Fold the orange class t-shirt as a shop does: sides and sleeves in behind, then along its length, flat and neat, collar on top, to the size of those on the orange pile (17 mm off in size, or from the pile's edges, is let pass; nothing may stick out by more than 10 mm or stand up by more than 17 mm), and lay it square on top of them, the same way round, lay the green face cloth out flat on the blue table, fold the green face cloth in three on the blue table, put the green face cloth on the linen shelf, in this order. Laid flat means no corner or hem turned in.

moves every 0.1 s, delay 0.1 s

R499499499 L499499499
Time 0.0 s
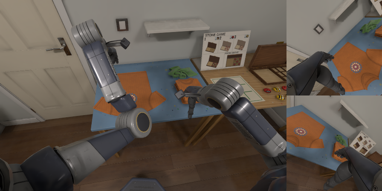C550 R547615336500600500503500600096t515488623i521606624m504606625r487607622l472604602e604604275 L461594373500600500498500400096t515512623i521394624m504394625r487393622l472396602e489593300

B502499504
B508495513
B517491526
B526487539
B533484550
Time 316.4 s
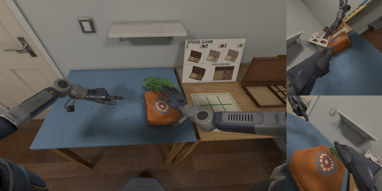C550 R534639354480591537457458580027t556604574i526639603m505654602r482645597l460623585e614560285 L448641353527596507407528474000t556396574i527356597m506460564r490462559l471464555e380586276

R529486515495497498500
R529487516495497497500t499500501e500473495
R528487516495496497500e498476497
R525487517495496497500
R524487518494496496500i500499500
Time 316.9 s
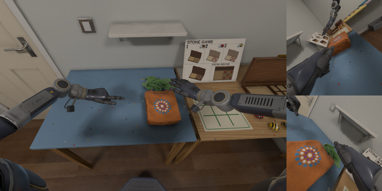C550 R549632363482595527449468580029t555604575i526641601m505654602r482645597l460622585e615547282 L448641353527596507407528474000t556396574i527356597m506460564r490462559l471464555e380586276

R521488518494496496500i501503496e500499500
R518489518494497497500e501506501
R515492515495498497500e499506504
R511494510497498497500 L500500499
R505497505
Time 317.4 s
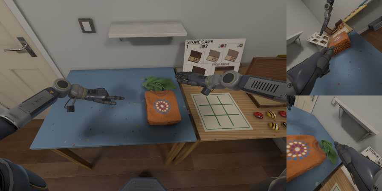C550 R559627372488598516443480580029t555604575i527641601m505654602r482645597l460622585e614548282 L448641353527596507407528474000t556396574i527356597m506460564r490462559l471464555e380586276

Ri500499500
R499499499500500500500i500503496
hold
R500500499t501500500i500504496
Rt510493504i498498502m499492508r500498502
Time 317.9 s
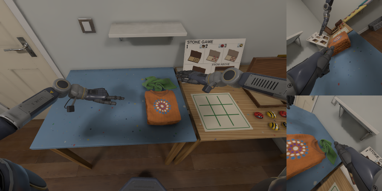C550 R559627373488598516443480580029t555604575i526641600m505654602r482645597l460622585e614548283 L448641353527596507407528474000t556396574i527356597m506460564r490462559l471464555e380586276

Rt523469519i494486512m499458523r501475518l501492508
Rt515439537i491473520m500410510r504430520l505462520
Rt482415545i491472518m502404472r507403486l515426503
Rt441413532m502434453r506423453l517427470
Rt444439513i498488505r504464450l506455458
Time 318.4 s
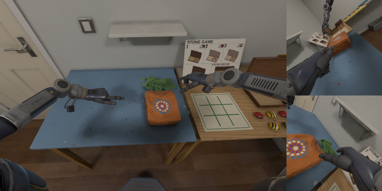C550 R559627373488598516443480580045t552520624i516612621m505548591r489546593l472550592e614548283 L448641353527596507407528474000t556396574i527356597m506460564r490462559l471464555e380586276

Rt467470500r501494474l506488469
Rt486488497m500499494r500500492l504500492
Rt495495499i500499501m500500496l502500496
hold
Rl501500498 Lt502502502i499502502
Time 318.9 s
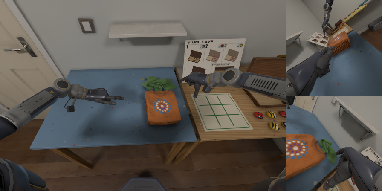C550 R559627373488598516443480580073t515487623i515607623m506543575r490540566l478539560e614548283 L448641353527596507407528474000t556396574i527356597m506460564r490462559l471464555e380586276

Lt518518511i496510510m500499502
Lt521547530i492521519m500499505r500500502l501500501
Lt502575544i491528521m500497508r500498505l504499502
Lt459591540i492527517m501498507r501499505l506499502
Lt443574522i496518509m501498505r500498504l506498503
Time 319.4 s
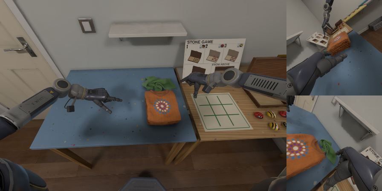C550 R559627373488598516443480580072t515488623i515606624m506543575r490540566l479539560e614548283 L448641353527596507407528474030t564467619i517384619m506458571r490461563l475464556e380586276

Lt454544505i498510504m500499503r500499503l503498503
Lt479519497m500499502l502498503
Lt491507498l501499501
Lt495503499l501499501
hold
